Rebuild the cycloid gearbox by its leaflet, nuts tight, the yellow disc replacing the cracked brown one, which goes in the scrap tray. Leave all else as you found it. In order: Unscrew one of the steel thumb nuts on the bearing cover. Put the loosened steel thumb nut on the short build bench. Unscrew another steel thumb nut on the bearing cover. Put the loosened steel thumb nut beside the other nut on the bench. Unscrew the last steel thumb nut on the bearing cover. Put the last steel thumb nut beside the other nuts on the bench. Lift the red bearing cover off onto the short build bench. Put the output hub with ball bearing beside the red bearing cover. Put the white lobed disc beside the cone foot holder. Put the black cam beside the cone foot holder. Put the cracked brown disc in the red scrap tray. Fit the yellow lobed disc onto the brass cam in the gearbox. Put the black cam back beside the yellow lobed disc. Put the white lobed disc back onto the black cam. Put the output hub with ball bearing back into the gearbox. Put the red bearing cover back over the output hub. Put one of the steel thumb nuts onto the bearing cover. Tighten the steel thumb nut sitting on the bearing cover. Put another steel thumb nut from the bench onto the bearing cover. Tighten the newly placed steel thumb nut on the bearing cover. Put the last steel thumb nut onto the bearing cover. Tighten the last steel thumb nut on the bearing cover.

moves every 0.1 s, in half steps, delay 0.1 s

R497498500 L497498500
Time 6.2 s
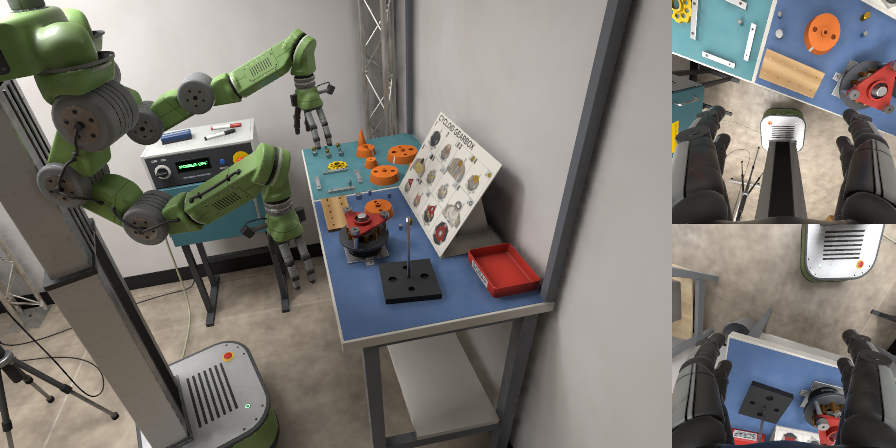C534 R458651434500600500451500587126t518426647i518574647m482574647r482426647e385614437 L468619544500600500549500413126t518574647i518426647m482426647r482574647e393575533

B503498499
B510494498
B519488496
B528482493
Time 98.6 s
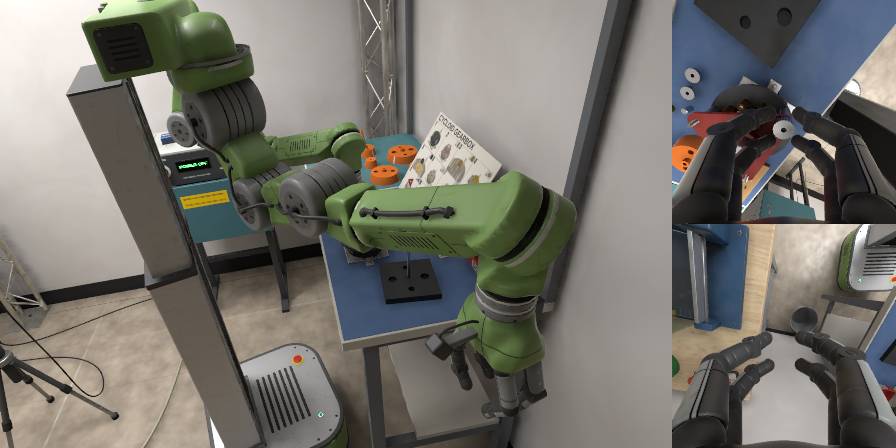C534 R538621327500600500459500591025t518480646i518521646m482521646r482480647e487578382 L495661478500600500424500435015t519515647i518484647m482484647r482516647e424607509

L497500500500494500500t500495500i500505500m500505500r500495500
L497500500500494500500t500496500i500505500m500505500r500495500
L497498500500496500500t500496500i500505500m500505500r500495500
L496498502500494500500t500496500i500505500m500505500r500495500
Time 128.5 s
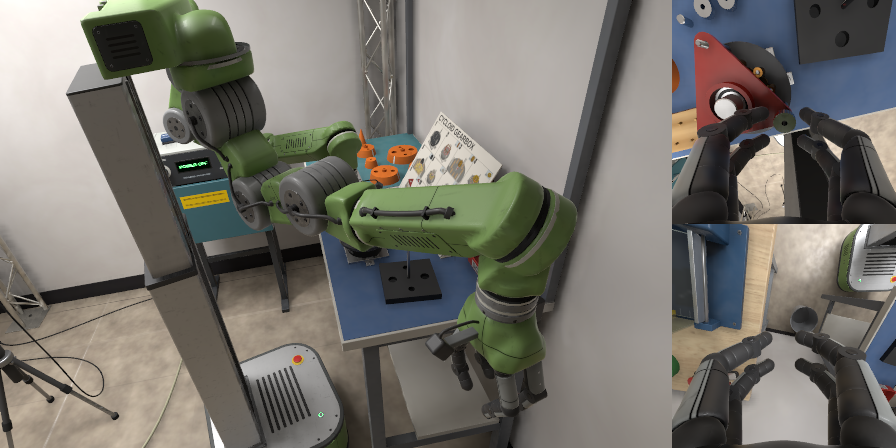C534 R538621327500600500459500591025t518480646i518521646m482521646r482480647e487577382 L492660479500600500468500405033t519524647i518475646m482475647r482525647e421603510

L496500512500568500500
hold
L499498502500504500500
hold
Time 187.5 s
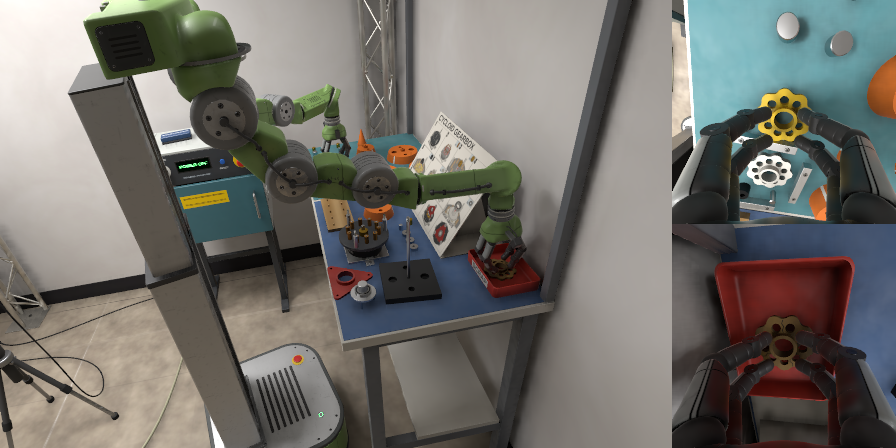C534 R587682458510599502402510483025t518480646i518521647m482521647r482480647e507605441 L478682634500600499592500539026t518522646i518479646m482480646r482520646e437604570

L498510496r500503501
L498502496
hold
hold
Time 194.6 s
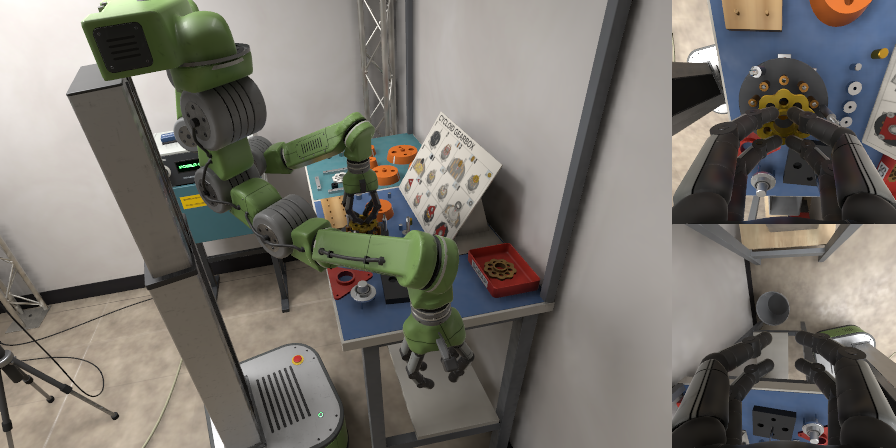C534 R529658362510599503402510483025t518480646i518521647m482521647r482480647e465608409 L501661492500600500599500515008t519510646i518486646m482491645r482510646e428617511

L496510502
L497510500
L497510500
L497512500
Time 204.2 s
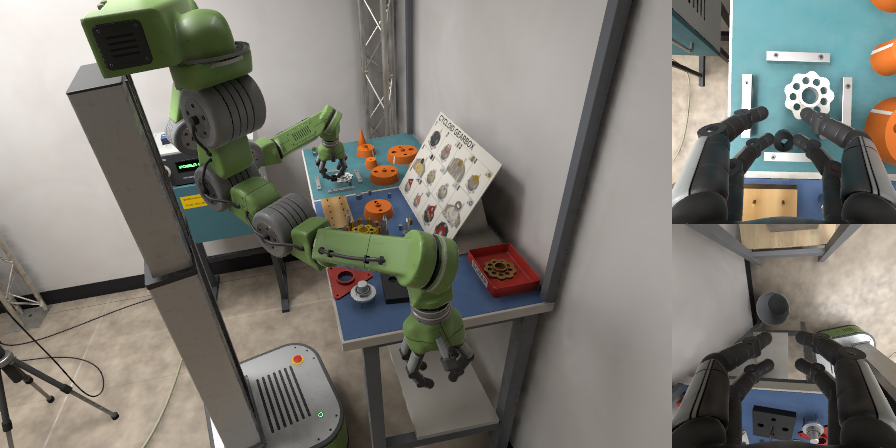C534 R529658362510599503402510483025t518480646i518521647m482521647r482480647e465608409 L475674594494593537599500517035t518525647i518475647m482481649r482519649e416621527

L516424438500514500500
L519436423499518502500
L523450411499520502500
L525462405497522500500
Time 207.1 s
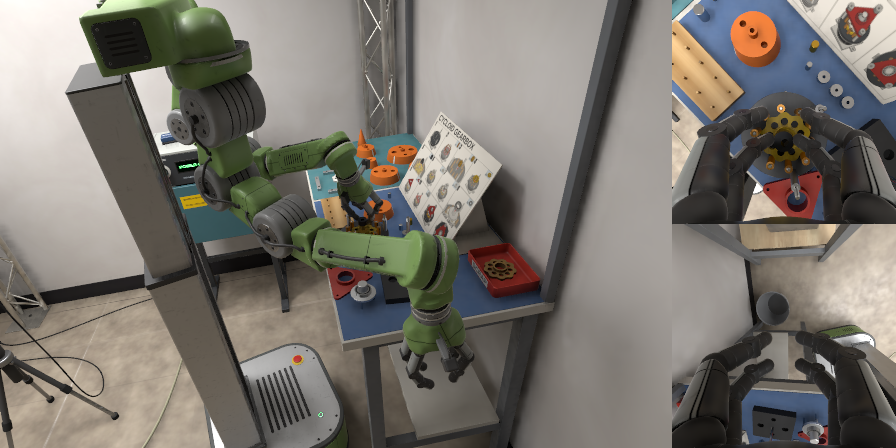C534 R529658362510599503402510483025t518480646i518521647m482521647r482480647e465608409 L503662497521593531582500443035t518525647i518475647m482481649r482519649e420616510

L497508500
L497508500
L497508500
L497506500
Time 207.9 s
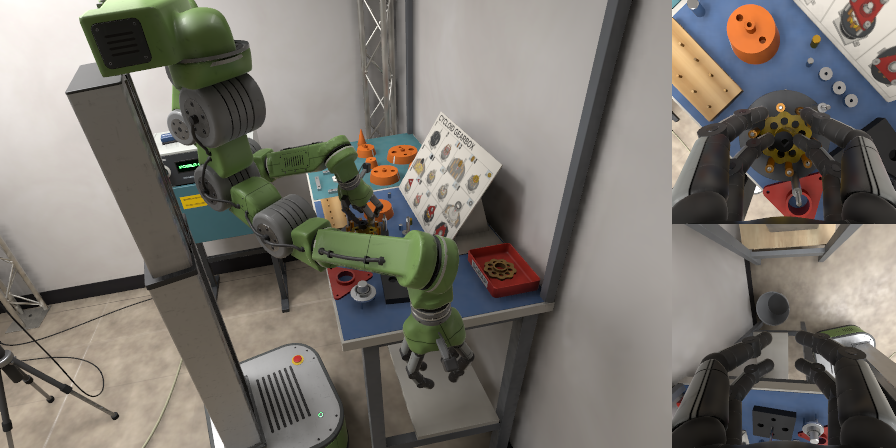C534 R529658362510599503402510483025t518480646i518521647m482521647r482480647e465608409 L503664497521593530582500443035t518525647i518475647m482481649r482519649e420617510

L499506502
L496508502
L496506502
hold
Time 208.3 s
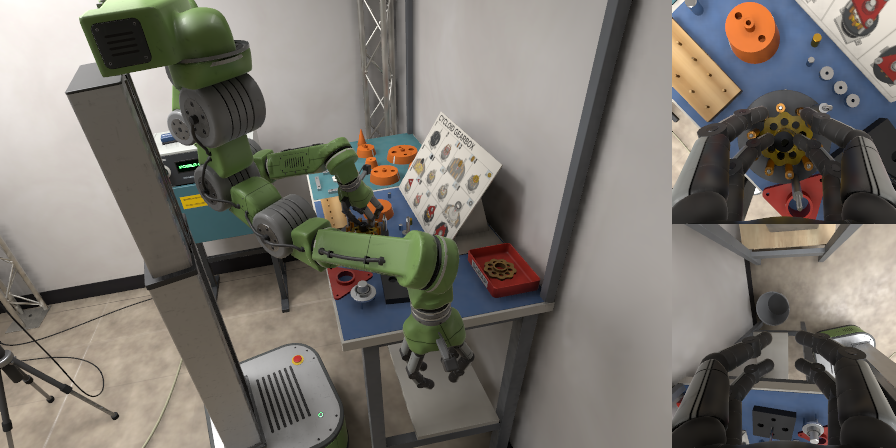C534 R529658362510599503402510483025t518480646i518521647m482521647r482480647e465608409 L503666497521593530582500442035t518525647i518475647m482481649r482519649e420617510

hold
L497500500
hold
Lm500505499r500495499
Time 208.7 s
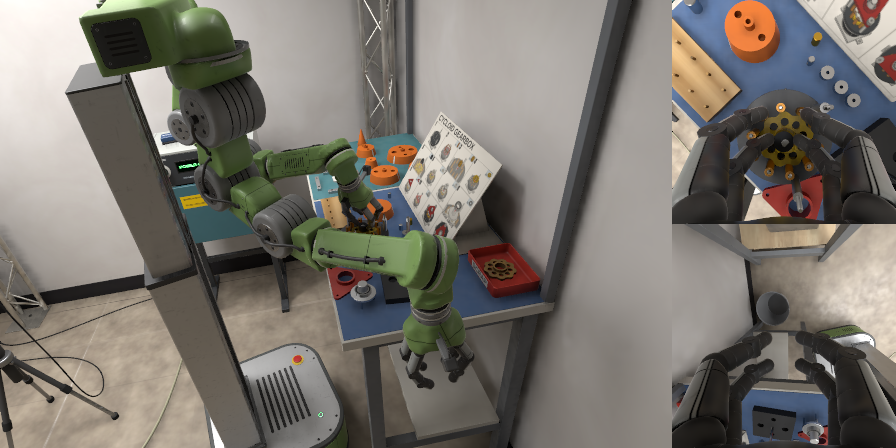C534 R529658362510599503402510483025t518480646i518521647m482521647r482480647e465608409 L503666497521593530582500443035t518525647i518475647m482481649r482519649e420617510

Lm500502500r500498500
Lm500499500r500501500
Lt500502500i500498500m500499500r500501500
Lt500503500i500497500m500498499r500502499
Lt500504500i500496500m500497499r500503499
Lr500503500
Lt500499500i500500499m500496499r500504499
Li500503500m500494499r500506499
Lt500496500m500496499r500504498
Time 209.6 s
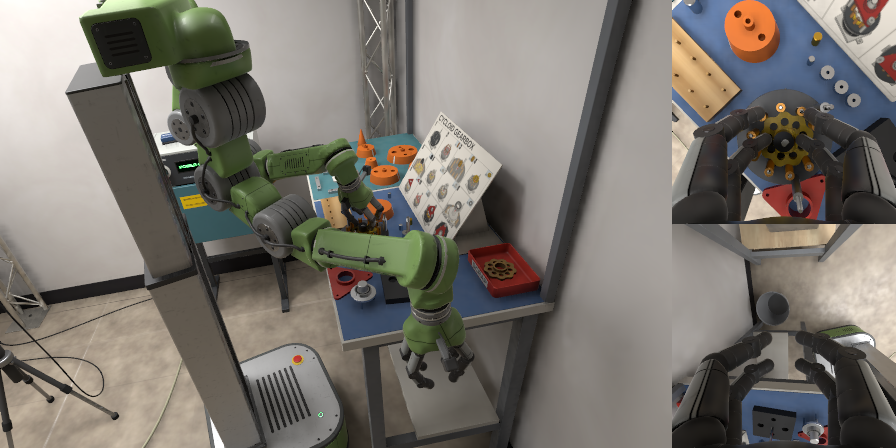C534 R529658362510599503402510483025t518480646i518521647m482521647r482480647e465608409 L503666497521593530582500443042t518529647i518471647m482477648r482523649e420617510

Lm500498499r500502499
L499496502m500501499r500499499
L499484502
L497468500
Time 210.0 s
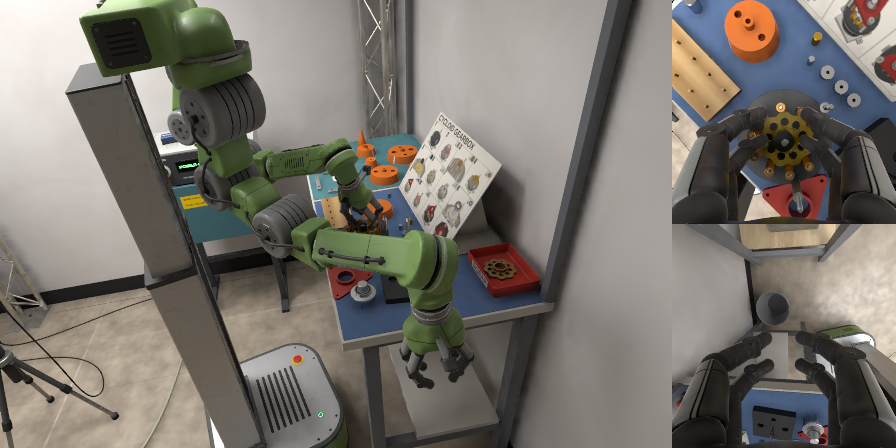C534 R529658362510599503402510483025t518480646i518521647m482521647r482480647e465608409 L503666497521593530582500443035t518525647i518474647m482474647r482527647e420617510

L497456500
L496450505500498500500
L494456521500492500500
L492468539499484502500
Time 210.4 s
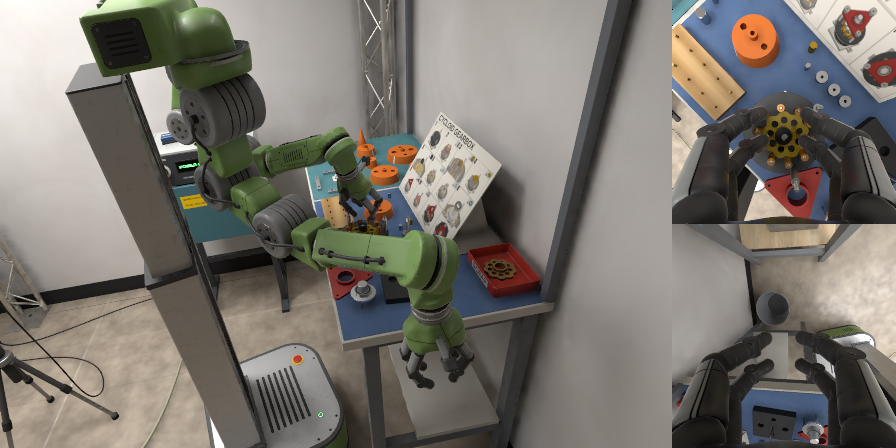C534 R529658362510599503402510483025t518480646i518521647m482521647r482480647e465608409 L502656498521593530582500443035t518525647i518474647m482474647r482526647e420613510

L487480567495474503500
L484488590492464504500
L483492604492458504500
L480496607491456505500
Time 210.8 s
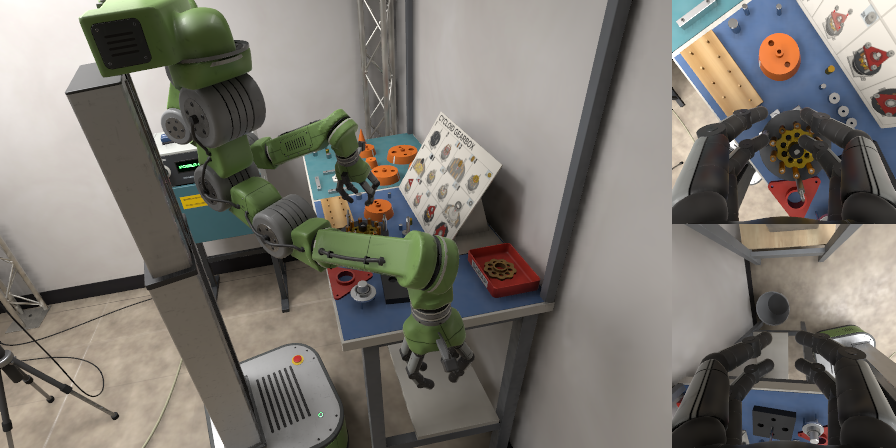C534 R529658362510599503402510483025t518480646i518521647m482521647r482480647e465608409 L500652513513595529593499462035t518525647i518474647m482474647r482526647e419612514

L480498607490456502500
L479500609490458502500
L479500609492458501500
L479502609492456501500
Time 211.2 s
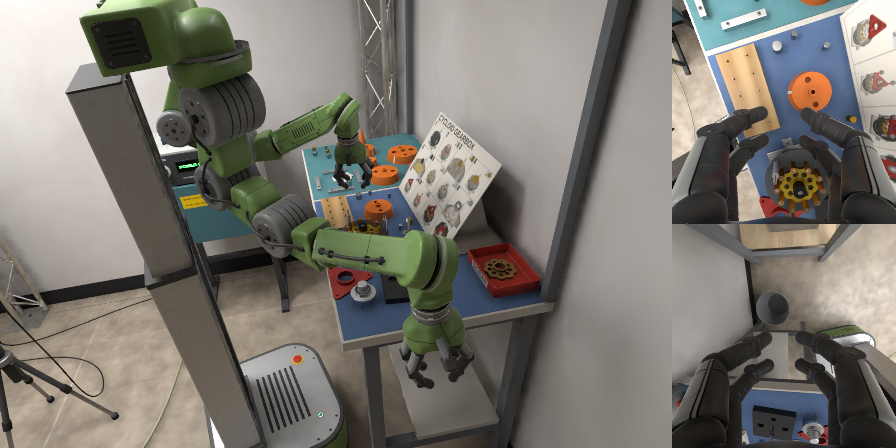C534 R529658362510599503402510483025t518480646i518521647m482521647r482480647e465608409 L496652533503597524599500489035t518525647i518474647m482474647r482526647e420611518

L479502609492456501500
L479504609491456498500
L479506609493458497500
L479508609493458497500
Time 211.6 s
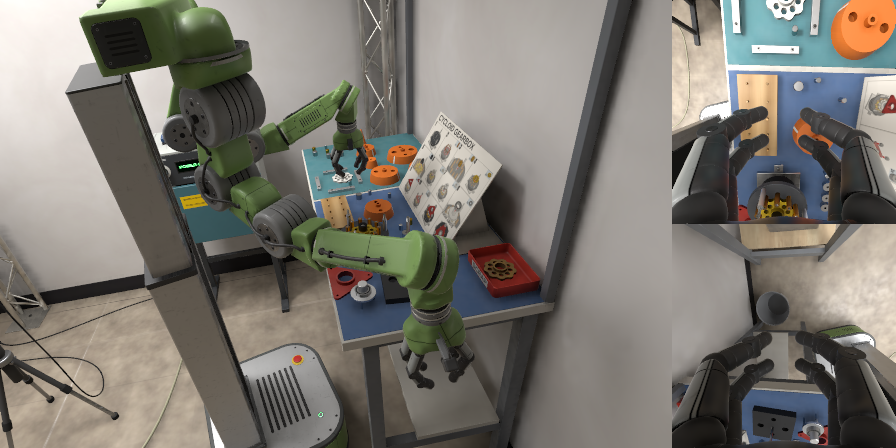C534 R529658362510599503402510483025t518480646i518521647m482521647r482480647e465608409 L492653559496599516597500525035t518525647i518474647m482474647r482526647e424611525

L479510609493458497500
L478512608491456495500e524496550
L479516606492458494500e520496552
L479520606495458493500
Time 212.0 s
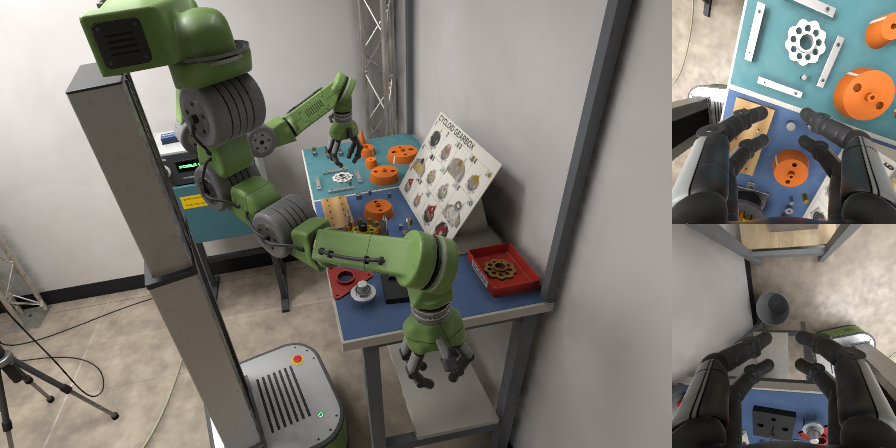C534 R529658362510599503402510483025t518480646i518521647m482521647r482480647e465608409 L488656581495600507584501554035t518525647i518474647m482474647r482526647e429610536

L479528603495460493500
L481536597495462493500
L485550580496468492500
L488556557499476494500
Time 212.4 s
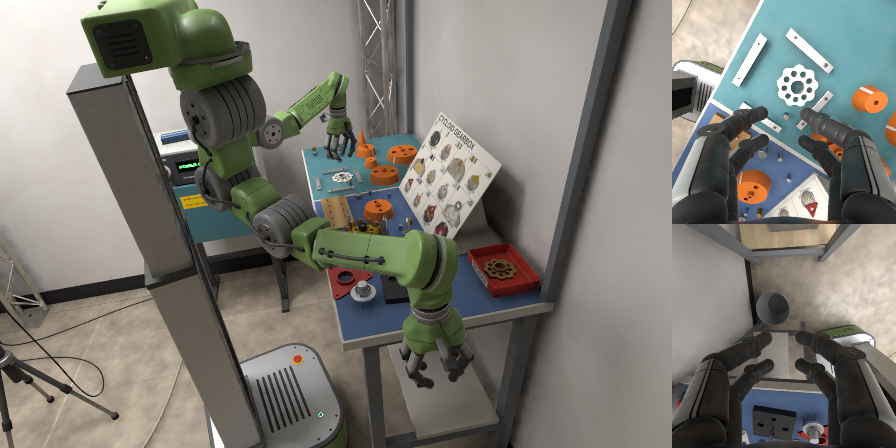C534 R529658362510599503402510483025t518480646i518521647m482521647r482480647e465608409 L484663602498600500565501576035t518525647i518474647m482474647r482526647e432612548

L492548529501488496500
R498500499 L497534510503496497500
L500520500
L500512497
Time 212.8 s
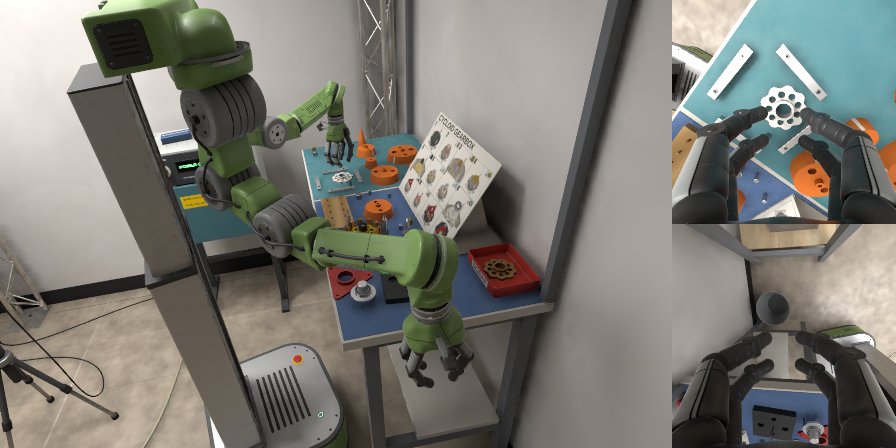C534 R529658362510599502402510483025t518480646i518521647m482521647r482480647e465608409 L483672608500600499559501581035t518525647i518474647m482474647r482526647e432614550

hold
hold
L498500499500500500500
hold
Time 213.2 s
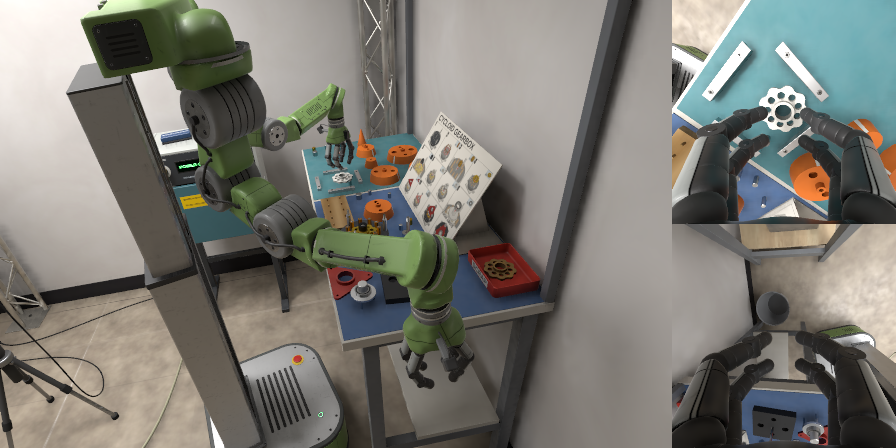C534 R529658362510599502402510483025t518480646i518521647m482521647r482480647e465608409 L483673608500600500559500581035t518525647i518474647m482474647r482526647e432615550

hold
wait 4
L498512499t500498499i500503499m500503499r500497499
L498526499t500493498i500511497m500510497r500490497
L498538499t500498499i500503499m500503499r500497499
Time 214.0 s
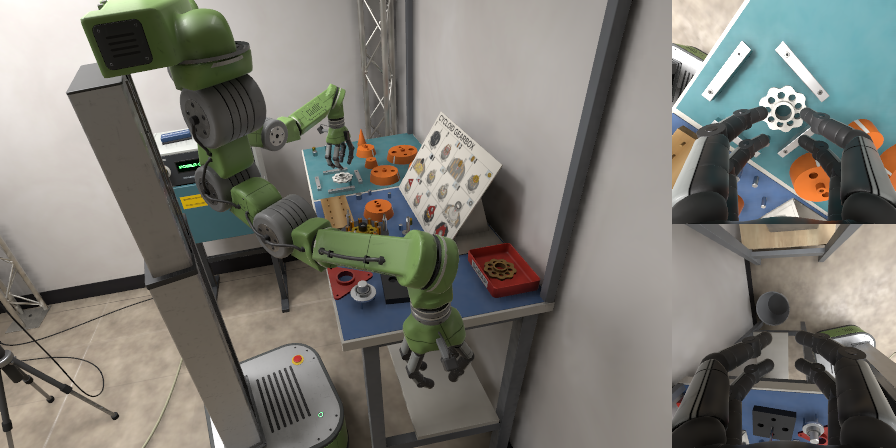C534 R529658362510599503402510483025t518480646i518521647m482521647r482480647e465608409 L483675608500600500559500581033t518524646i518475646m482476646r482524646e432616550

L498542499t500494499i500510498m500509498r500491498
L498536499t500502502i500497502m500497502r500503502
L497526500t500502501
L497514500t500503501i500495501
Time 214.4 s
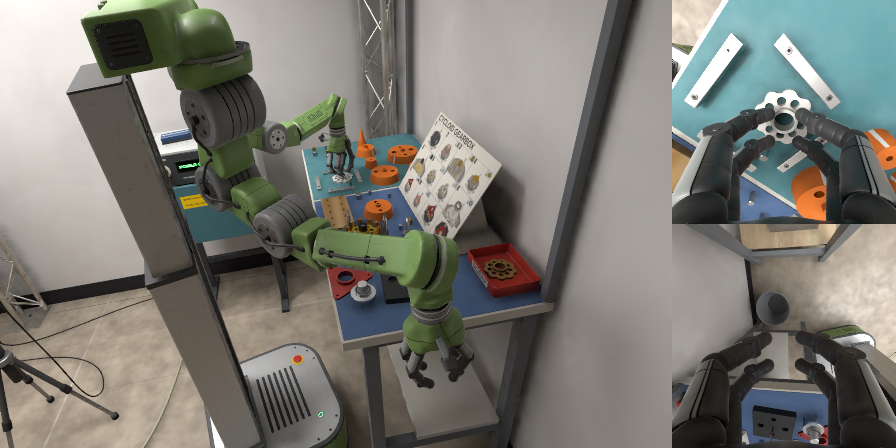C534 R529658362510599503402510483025t518480646i518521647m482521647r482480647e465608409 L483683608500600500559500581021t518519645i518483645m482482645r482518645e432618550

hold
Li500499500m500499500
hold
Lt500498500i500502500m500504500r500496500
Lt500495500i500505500m500506500r500494500
Li500505500
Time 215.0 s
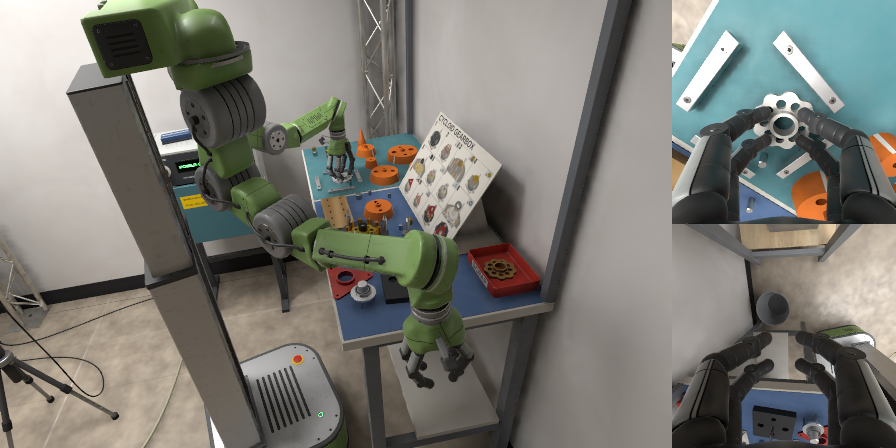C534 R529658362510599503402510483025t518480646i518521647m482521647r482480647e465608409 L483685608500600500559500581027t518521646i518478647m482479647r482521647e432619550

Lt500495500i500505500m500506500r500494500
Lt500495500i500505500m500506500r500494500
Lt500495500i500505500m500506500r500494500
Lt500501500i500502500m500501499r500499499
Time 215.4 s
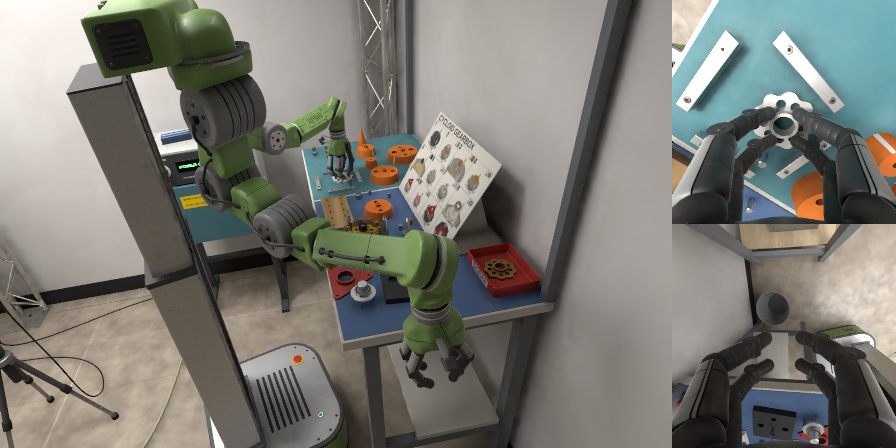C534 R529658362510599503402510483025t518480646i518521647m482521647r482480647e465608409 L483685608500600500559500581015t518515647i518484647m482485647r482515647e432619550

Lt500497499i500506498m500507497r500493497
Lt500493496i500511495m500512494r500488494
Lt500489495i500515493m500515493r500484493
Lt500494498i500509497m500509497r500491497
Lt500496499i500509496m500509497r500490496
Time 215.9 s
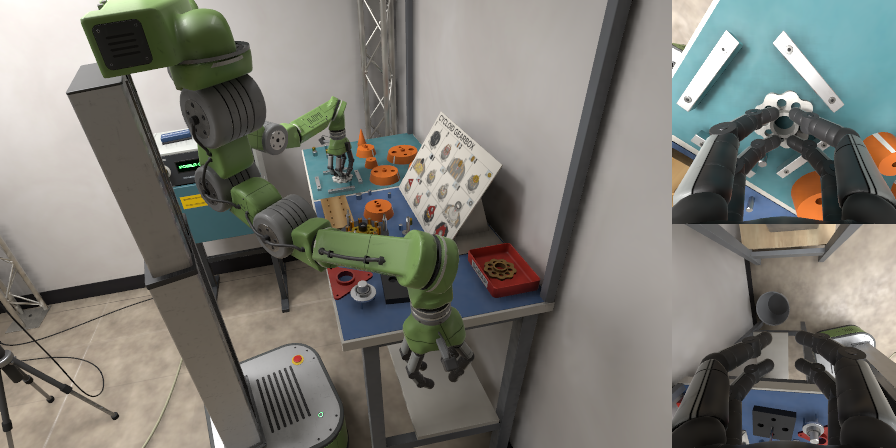C534 R529658362510599503402510483025t518480646i518521647m482521647r482480647e465608409 L483684608500600500559500581008t519511645i518487646m482490645r482511646e432619550

Li500511496m500510496r500489496
Lt500495498i500512495m500511495r500487495
Lt499494498m500512495
hold
L497500500
L497496500
L497492500
L498484499
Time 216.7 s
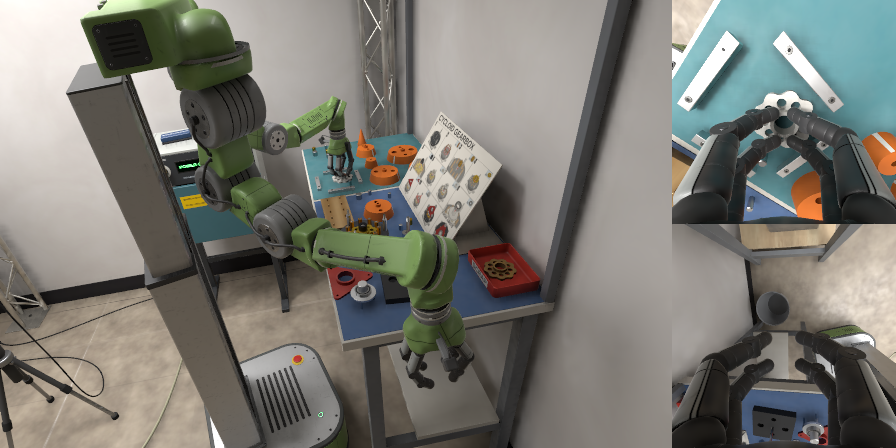C534 R529658362510599503402510483025t518480646i518521647m482521647r482480647e465608409 L483684608500600500559500581007t519511645i518487646m482490646r482511646e432619550

L498472499
L500460497
L499444489
L503430474
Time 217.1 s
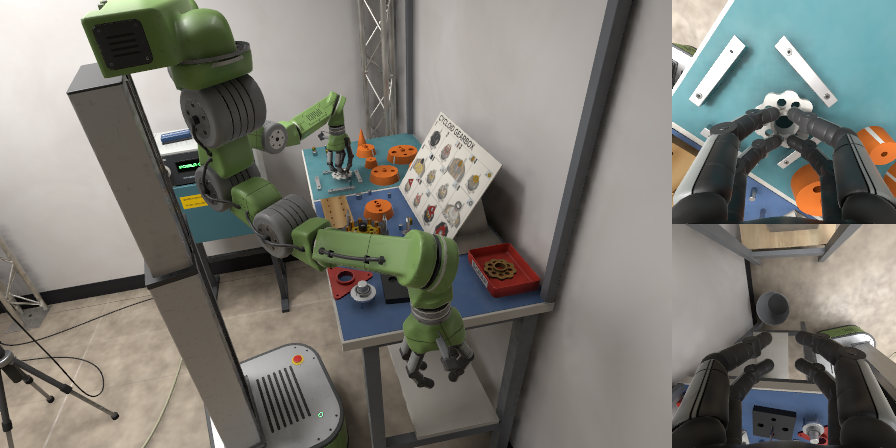C534 R529658362510599503402510483025t518480646i518521647m482521647r482480647e465608409 L483679607500600500559500581007t519511645i518487646m482490646r482511646e432617549

L506424451499504502500
L511428429499506502500
L512440412499506502500
L515452402
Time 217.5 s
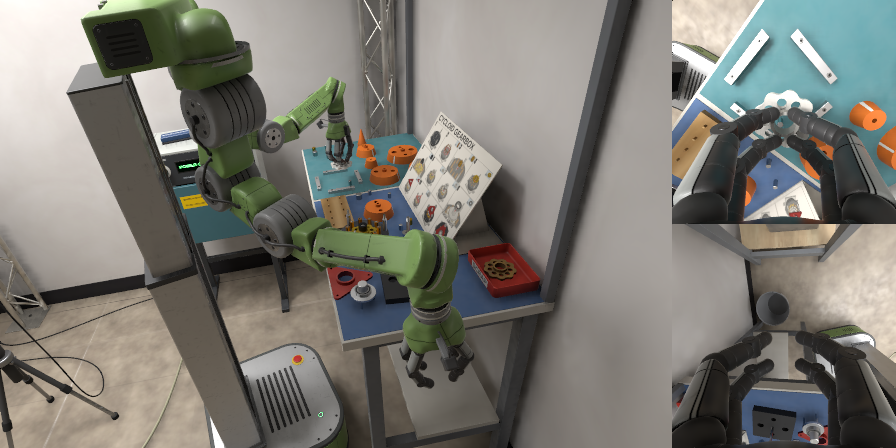C534 R529658362510599502402510483025t518480646i518521647m482521647r482480647e465608409 L485662596500600501561499579007t519511645i518487646m482490645r482511646e429614541

L516462397497506500500
L514470396497506500500
L514478393499506502500
L514482393499506502500
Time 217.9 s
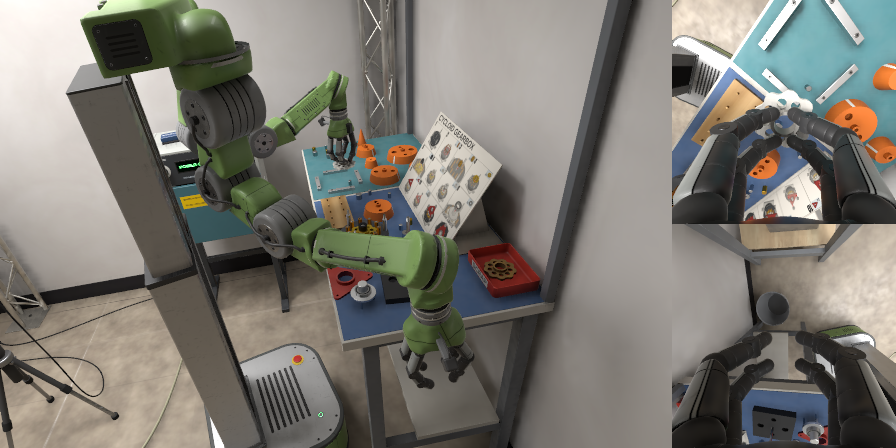C534 R529658362510599503402510483025t518480646i518521647m482521647r482480647e465608409 L488655577501600501564499577007t519511645i518487646m482490645r482511646e426613533

L515486392497506500500
L515488392497506500500
L515490392497508500500
L515492392497508500500
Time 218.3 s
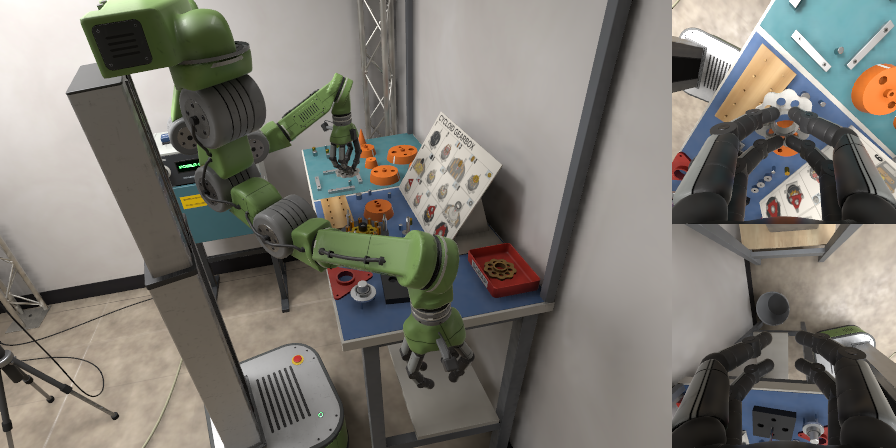C534 R529658362510600503402510483025t518480646i518521647m482521647r482480647e465608409 L492652551500600501567499574008t519512646i518487646m482493645r482510646e423613524

L515496392497506500500
L514498390497506500500
L514498390498506499500
L515498392498506499500
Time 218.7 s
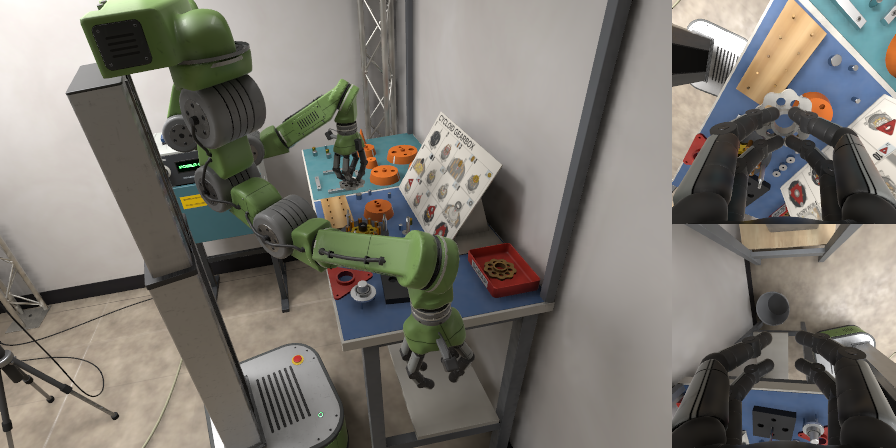C534 R529658362510600503402510483025t518480646i518521647m482521647r482480647e465608409 L495651528500600501571499571008t519512646i518487646m482493645r482510646e423614519

L515500392497506500500
L514500393497506500500
L513504400498506499500
L510510411498506499500
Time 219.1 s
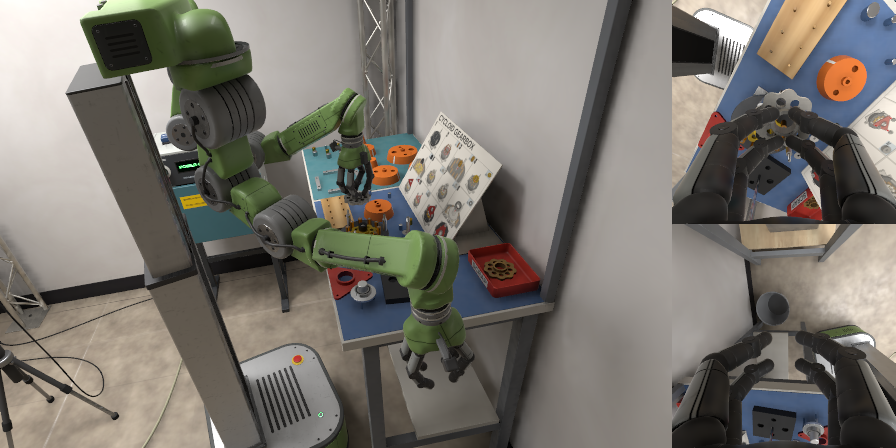C534 R529658362510600502402510483025t518480646i518521647m482521647r482480647e465608409 L499651505500600501574500567009t519512646i518487646m482493645r482510646e427615514

L507520437
L503530464497502500500
L498534486
L498530496
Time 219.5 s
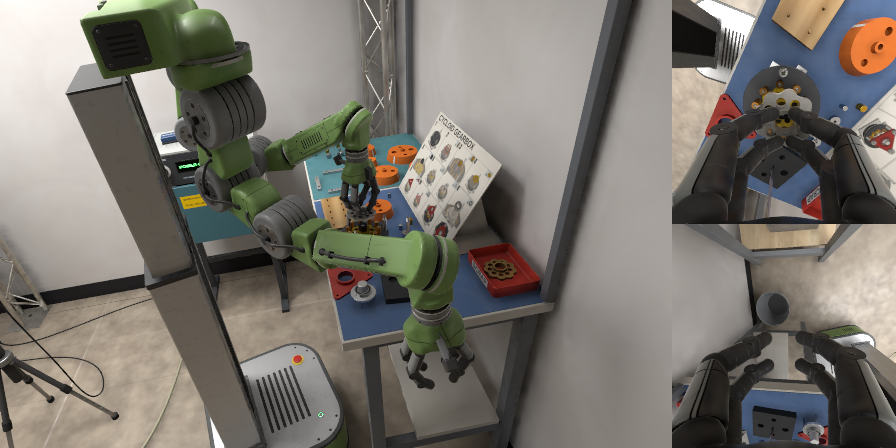C534 R529658362510599503402510483025t518480646i518521647m482521647r482480647e465608409 L501655494500600501575500566009t519512646i518487646m482493645r482510646e430617511

L497522500t499495498i500510496m500507497r500490496
L499512502t499496498i500508497m500504498r500493497
hold
hold
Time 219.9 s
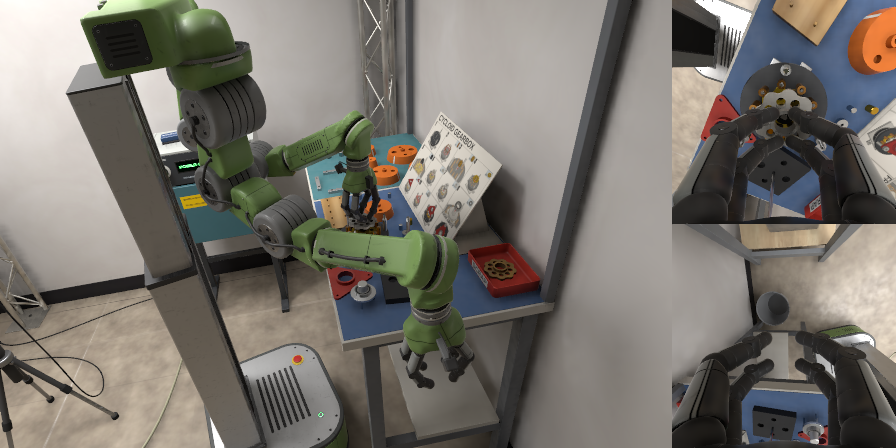C534 R529658362510599503402510483025t518480646i518521647m482521647r482480647e465608409 L501660493500600500576500566009t519512646i518487646m482493645r482510646e429621511

L496498502
Le490456502
hold
hold
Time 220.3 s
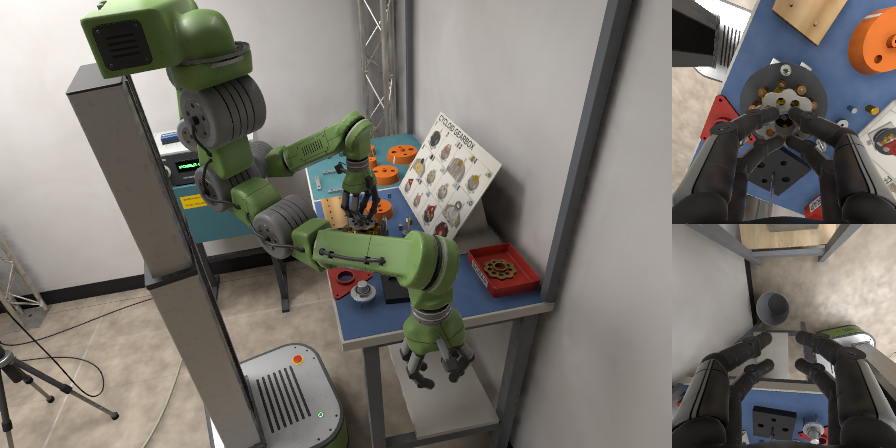C534 R529658362510599503402510483025t518480646i518521647m482521647r482480647e465608409 L500660493500600500576500566009t519512646i518487646m482493645r482510646e429621511

L498502499500504500500
L498506499500508500500
L498508499500508500500
L497508500500506500500
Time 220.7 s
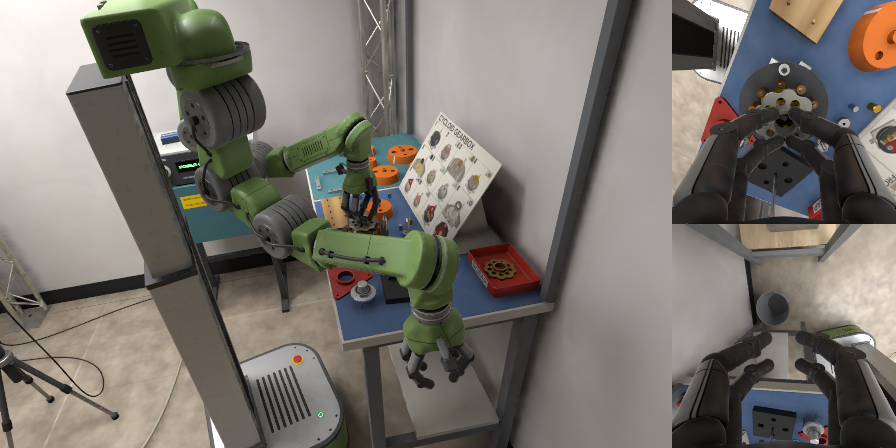C534 R529658362510599503402510483025t518480646i518521647m482521647r482480647e465608409 L501661493500600500578500563009t519512646i518487646m482493645r482510646e429621511

L497508500
L496510502
L496514502i500509496m500506497r500492496
L496516502500500500500t499495498i500511496m500507497r500491496
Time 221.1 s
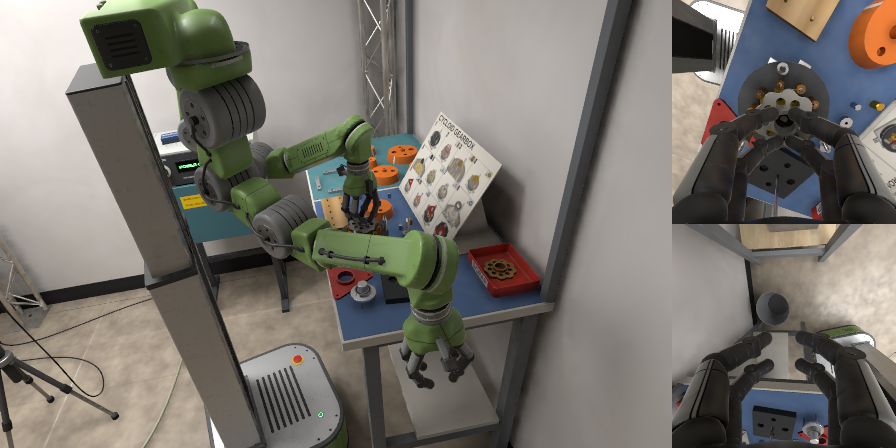C534 R529658362510599503402510483025t518480646i518521647m482521647r482480647e465608409 L501663493500600500579500561009t519512645i518487646m482492645r482510646e429622511

L496516502t499494497i500512495m500508496r500489495
Li500513495m500509495
hold
Lm500509496
